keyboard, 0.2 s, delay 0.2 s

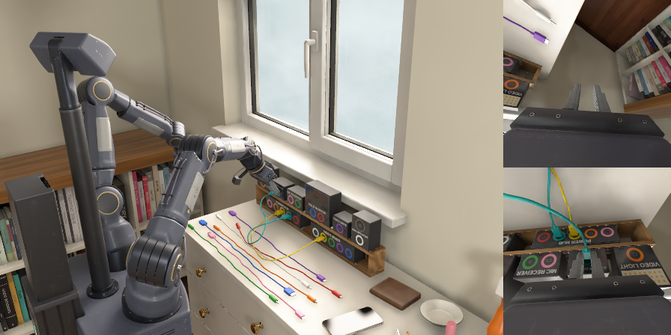R 49 810 1711, 45 85 28, -54 1 84, 13. L -228 771 1818, 25 84 49, -89 0 46, 24. Base. Camera 927, -2 39 92, 100 4 0

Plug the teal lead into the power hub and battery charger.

R> a10 f4 s6 k1 j1 z15 L> d1 f1 w1
